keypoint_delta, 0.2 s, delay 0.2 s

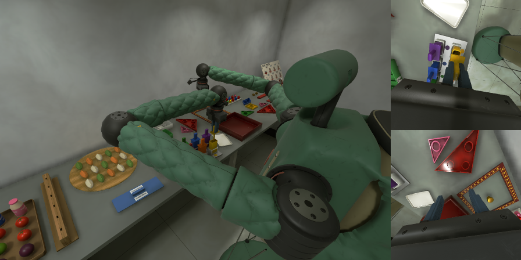R 52 514 1192, 0 100 0, -29 0 96, 60. L 118 542 860, 0 100 0, 59 0 -81, 11. Base. Camera 1515, 1 54 84, 100 -2 0

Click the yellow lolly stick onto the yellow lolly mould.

R499500500500501500500501500 L498549499497499504503499496 B500500500
